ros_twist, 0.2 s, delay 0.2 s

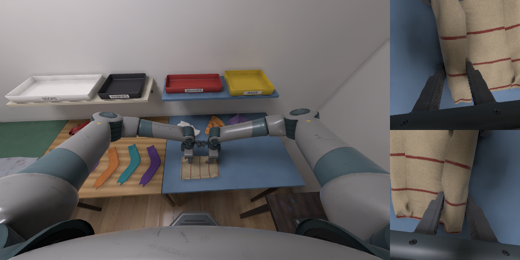R 509 -96 16, -2 3 -100, 100 0 -2, 39. L 510 28 18, -3 -3 -100, -100 1 3, 40. Base. Head 0 52. Camera 132 -1 807, 62 0 -79, 0 -100 0

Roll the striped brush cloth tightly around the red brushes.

right_twist: {linear: {x: 0.014, y: 0.000, z: 0.000}, angular: {x: 0.00, y: 0.00, z: 0.00}}
right_gripper: {position: 0.039}
left_twist: {linear: {x: 0.019, y: 0.000, z: 0.000}, angular: {x: 0.00, y: 0.00, z: 0.00}}
left_gripper: {position: 0.040}
cmd_vel: {linear: {x: 0.000, y: 0.000}, angular: {z: 0.00}}
head: {pan: 0.00, tilt: 0.00}
